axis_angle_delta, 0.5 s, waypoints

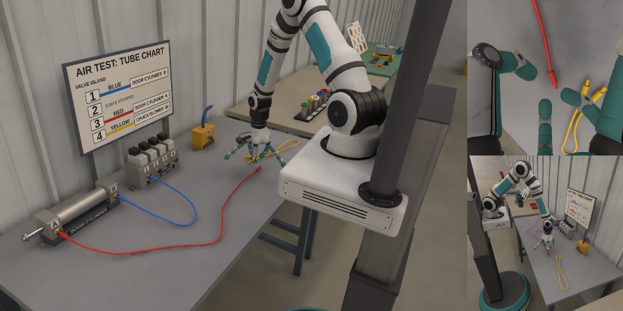R 443 -225 68, 0 0 -100, 33 -94 0, 40, tips 0 -28 133, 113 -37 129, 16 23 133, -16 23 133, -112 -36 129. Base. Camera -104 882 771, 44 -75 -49, -85 -52 3

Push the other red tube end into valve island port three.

position: -0.5 -0.1 -6.9; rotation: 0.03 -0.08 1.00 3.1; gripper: 4.1; thumb: 0.0 0.0 0.0; index: 0.0 0.0 0.0; middle: 0.0 -0.1 0.0; ring: 0.0 -0.1 0.0; little: 0.0 0.0 0.0
base: 0.0 0.0 0.0
